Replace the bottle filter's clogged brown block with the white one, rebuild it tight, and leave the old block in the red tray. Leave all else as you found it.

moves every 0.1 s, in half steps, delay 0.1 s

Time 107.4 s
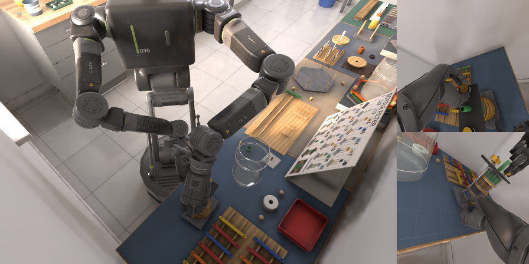C553 R489721358507598481529480406000t532578595i529610622m506540564r490537559l478537554e411640379 L490681320500600500513500599018t514470624i524437625m506436625r491460559l479461554e552621395

L498496499501394498500e425508465
L498496499501392498500r499499499l500499499
L500496500501394498500
L499496502501392498500e400510473
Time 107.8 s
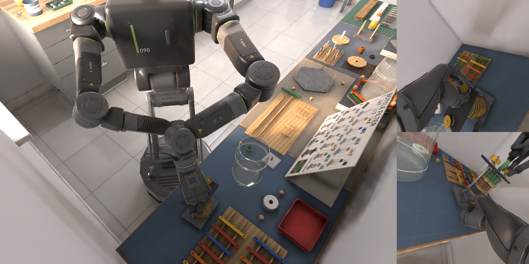C553 R489721358507598481529480406000t532578595i529610621m506540564r490537559l478537554e411640380 L490681319499600499445500583018t514470624i524437625m506437625r490459557l479460552e536624389

L499496502501408498500t504485496r500499499l500499499
L499496504501444498500
hold
L499496504502496501500
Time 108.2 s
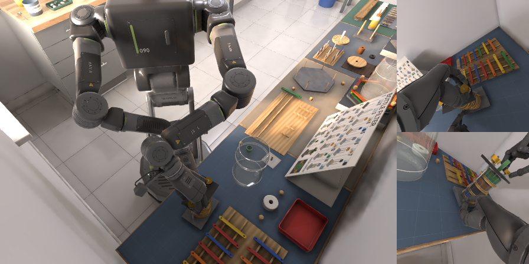C553 R489721358507598481529480406000t532578595i529610621m506540564r490537559l478537554e411640379 L490681319500600499411501546018t515470624i524437625m506436625r490458556l478459551e524625386

hold
hold
hold
hold
L499494504
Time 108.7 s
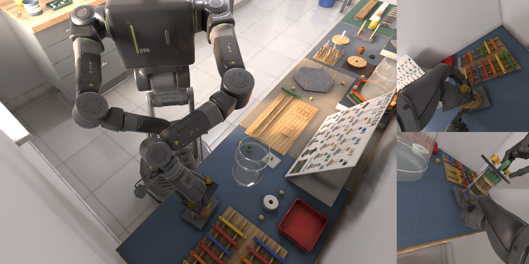C553 R489721358507598481529480406000t532578595i529610621m506540564r490537559l478537554e411640379 L490681320500600500411500546018t515470624i524437625m506436625r490458556l478459551e524625386

hold
hold
hold
hold
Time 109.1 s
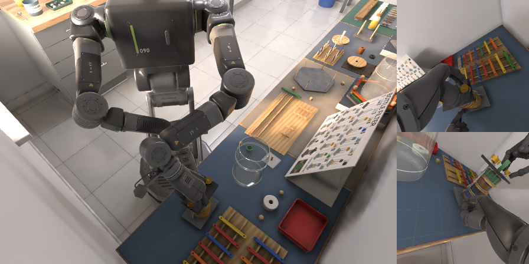C553 R489721358507598481529480406000t532578595i529610621m506540564r490537559l478537554e411640379 L490681320500600500411500546018t516470624i524437625m506436625r490458556l478459551e524625386

Lt501493498i499504499m500504499
L499496502500508500500t500499500i500501500m500501500
L499496502500544500500t500501500i500499500m500499500
Ri499490503 L499496502500584500500t500501500i500498500m500498500e581484516
L501498502500606500500t500502500i500498500
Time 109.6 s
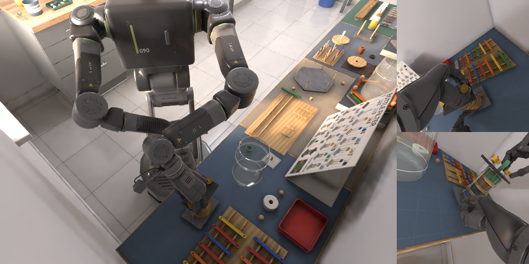C553 R489721358507598481529480406000t532578595i529610621m506540564r490537559l478537554e411640379 L489680320500600500427500569022t516472624i524435625m506435625r490458556l478459551e532624388

L501500504500610500500t500502500i500497500m500497500
L501500502502612501500t500502500
L499500502502610501500t500502500r500501502l500501501e574492535
L499498502500604500500i500499500r500501504l500501503
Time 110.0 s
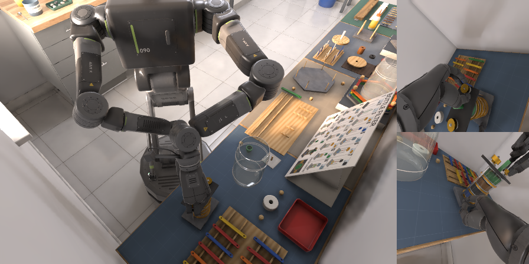C553 R489721358507598481529480406000t532578595i528610621m506540564r490537559l478537554e411640379 L490680320501600501494499600026t515474624i524432625m506432625r490458557l478459551e549622394

Ri500489503 L499498502499596502500e542480522
L499498502499586502500t500501500r500501506l501501505
L500498500499582502500i500499500m500499500
L498500499499576502500r500500504l500500503
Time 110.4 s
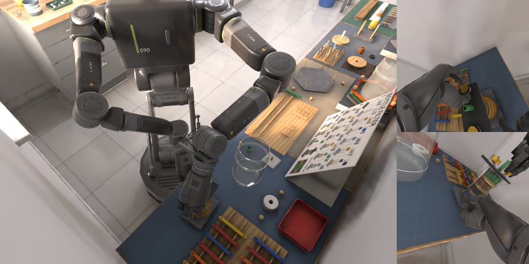C553 R489721358507598481529480406000t532578595i529610621m506540564r490537559l478537554e411640380 L490680320501600500554500584028t515475624i524432625m506432625r490460563l479460556e555620397

L498498499500576500500r500500502l500500502
L498496499500578500500r500500502l500500502
L498498501500580500500
L497498503499560502500e462528486
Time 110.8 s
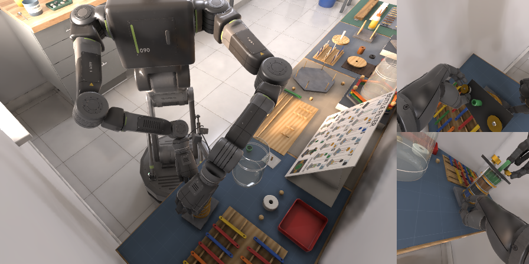C553 R489721358507598481529480406000t532578595i529610621m506540564r490537559l478537554e411640379 L490680320500600500589500546029t515475624i524431625m506431625r490460565l478460559e550625395

hold
L499498504500508500500
Ri500489504
hold
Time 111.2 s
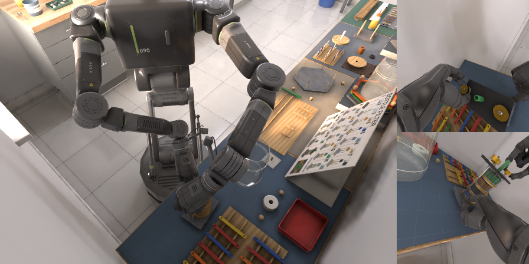C553 R489721358507598481529480406000t532578595i529610621m506540564r490537559l478537554e411640379 L490680320499600500594501534029t515475624i524431625m506431625r490460566l478460559e548627394

Lt500497500i500504500m501504500
Lt500496500i500505500m501505500
L500500500501498498500m500505500
Lt500497500i499503500m500504500
L498498499500488500500t500497499m500502499
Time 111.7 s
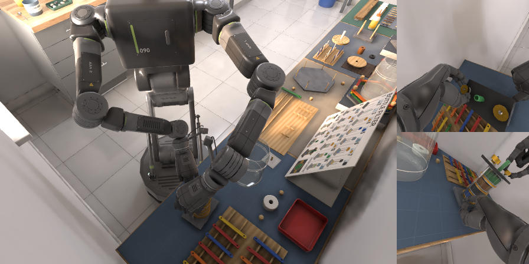C553 R489721358507598481529480406000t532578595i529610622m506540564r490537559l478537554e411640379 L490680320500600500594500534022t516472624i524436625m506435626r490460566l478460559e548627394

L498498501498460499500t500490498i499504499m500505498r500500498l501500498
L499498502498434499500t501484495i499506497m499507496r500500497
Ri500489503 L499498502500420500500t501488497i499504498m499505498l501500497
L499498502499418502500i499505499m500507498r500500497e525486513
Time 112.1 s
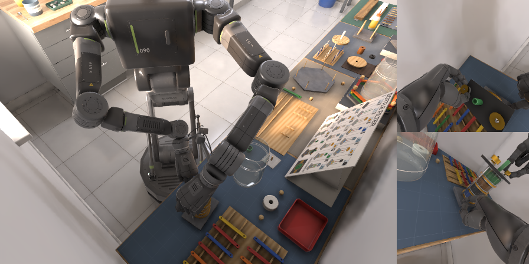C553 R489721358507598481529480406000t532578595i529610622m506540564r490537559l478537554e411640379 L490680320501600500579500561019t515470624i523437625m506436625r490460564l479460557e554624397

L498498501499420502500t501488497i499506499m500508498r500500497l500500498
L498498501500416500500t501490498l500500498
L498498499500414500500t501487497i499507498m499509497r500500497l500500498
L498498499500408500500t502485496m499510496l500499498
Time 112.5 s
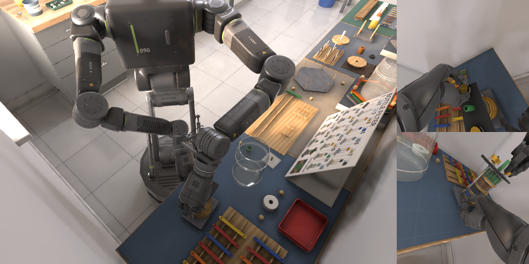C553 R489721358507598481529480406000t532578595i529610621m506540564r490537559l478537554e411640379 L490680320500600500535500594018t515470624i523437625m506435626r490460561l479460555e554623397

L499498502500402500500t502485495i499507498r500499497l500499498
Ri499490503 L499498502500398500500m500509496l500499498
L499498502498396499500t501487496l500499498e423504464
L499498502500394500500t501486496r499499499
